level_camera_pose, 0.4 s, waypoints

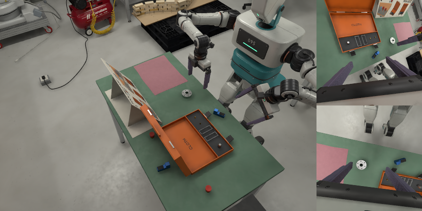R 179 938 958, 0 100 0, 54 0 -84, 128. L 368 881 681, -38 87 31, -28 -43 86, 128. Base. Camera 1087, -4 77 64, 100 5 0
R545734489500600500554500416128 L592720420462587531472457586128 B500500500

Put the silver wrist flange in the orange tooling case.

R545735489500600500554500416128 L580712436474596508499491600128
